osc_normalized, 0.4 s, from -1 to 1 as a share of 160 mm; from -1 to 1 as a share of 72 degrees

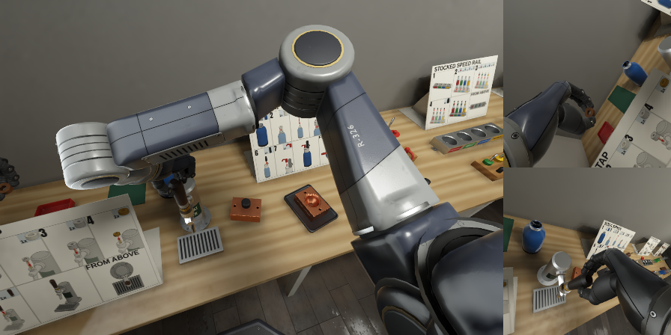R 450 54 320, 0 0 -100, 81 -59 0, 24, tips 14 26 124, 24 65 125, 6 66 125, -10 43 56, -22 42 51. L 493 364 377, 32 12 -94, -89 39 -25, 14, tips 15 -31 124, 24 -60 125, 7 -60 125, -10 -43 56, -22 -42 51. Base. Head -17 49. Camera 108 -20 726, 63 -20 -75, -30 -95 0

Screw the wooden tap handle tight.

[-0.003, -0.001, 0.003, 0.000, -0.002, -0.020, 0.32, -0.005, -0.100, 0.016, 0.009, 0.059, 0.008, 0.001, 0.059, 0.010, 0.000, 0.000, 0.000, 0.000, 0.000, 0.000, 0.000, -0.003, 0.001, 0.000, 0.000, 0.000, 1.00, 0.000, 0.000, 0.000, 0.000, 0.000, 0.000, 0.000, 0.000, 0.000, 0.000, 0.000, 0.000, 0.000, 0.000, 0.000, 0.000, 0.000, 0.000, 0.000, 0.000]
